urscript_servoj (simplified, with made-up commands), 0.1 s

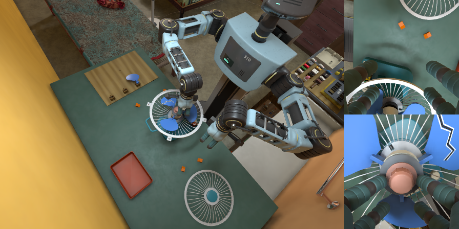R joints 93 14 -87 89 93 -94 -159, 448 13 245, 0 0 -100, -58 -82 0, 32, tips 18 -24 131, 19 24 131, -19 23 131, -19 -23 131. L joints 103 50 -84 101 101 -104 -117, 464 211 329, 0 0 -100, 99 17 0, 55, tips 19 35 131, 19 -36 131, -19 -36 131, -19 36 131. Torso joints 718. Base. Camera 781 246 971, -34 -29 -89, -80 59 11
right: servoj([1.6283, 0.2389, -1.5130, 1.5560, 1.6222, -1.6457, -2.7785])
right: rq_move(181)
right: set_thumb([0.018, -0.024, 0.131])
right: set_index([0.019, 0.024, 0.131])
right: set_middle([-0.019, 0.023, 0.131])
right: set_ring([-0.019, -0.023, 0.131])
left: servoj([1.7939, 0.8769, -1.4622, 1.7708, 1.7699, -1.8118, -2.0440])
left: rq_move(130)
left: set_thumb([0.019, 0.035, 0.131])
left: set_index([0.019, -0.036, 0.131])
left: set_middle([-0.019, -0.036, 0.131])
left: set_ring([-0.019, 0.036, 0.131])
set_torso([0.718])
set_base([0.000, 0.000, 0.0000])

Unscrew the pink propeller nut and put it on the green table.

right: servoj([1.6392, 0.2040, -1.5235, 1.4936, 1.6326, -1.6403, -2.2388])
right: rq_move(183)
right: set_middle([-0.019, 0.024, 0.131])
right: set_ring([-0.019, -0.024, 0.131])
left: servoj([1.7951, 0.8761, -1.4616, 1.7692, 1.7708, -1.8133, -2.0444])
left: rq_move(129)
left: set_thumb([0.019, 0.036, 0.131])
set_base([0.000, 0.000, -0.0002])
